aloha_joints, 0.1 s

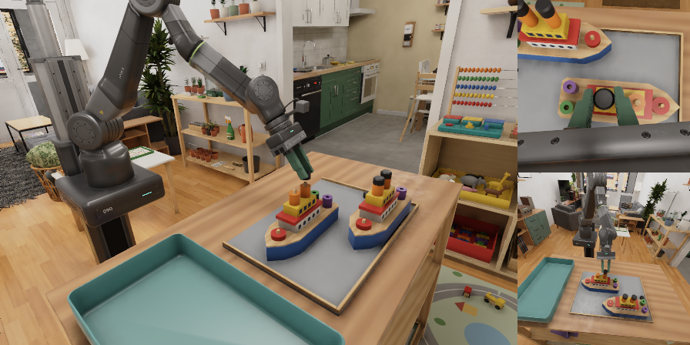R joints -32 45 84 -31 23 48, 664 262 966, 53 10 -84, 17 -98 0, 26. Torso joints 479. Base. Camera 1042 -306 1271, -63 66 -41, 74 67 -6
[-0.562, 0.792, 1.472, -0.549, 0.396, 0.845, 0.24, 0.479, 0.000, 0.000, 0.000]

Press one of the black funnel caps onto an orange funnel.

[-0.561, 0.796, 1.478, -0.563, 0.385, 0.859, 0.00, 0.479, 0.000, 0.000, 0.000]
